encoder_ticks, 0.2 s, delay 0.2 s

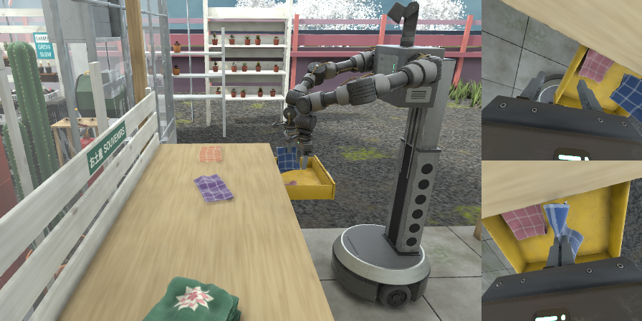R joints 82 -5 -121 52 -58 11 -27, 597 -39 862, 2 4 -100, 0 -100 -4, 2. L joints 81 29 -102 72 -68 -2 -35, 595 263 898, 3 -6 -100, 19 -98 6, 63. Torso joints 837. Base. Camera 944 1748 1486, -4 -93 -36, -100 4 0
2976,1988,670,2639,1390,2175,1742,2,2965,2374,883,2871,1275,2029,1651,63,837,0,0,2048

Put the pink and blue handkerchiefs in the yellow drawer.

2917,1902,633,2492,1421,2208,1717,0,2978,2405,886,2896,1236,2023,1698,79,837,0,0,2048
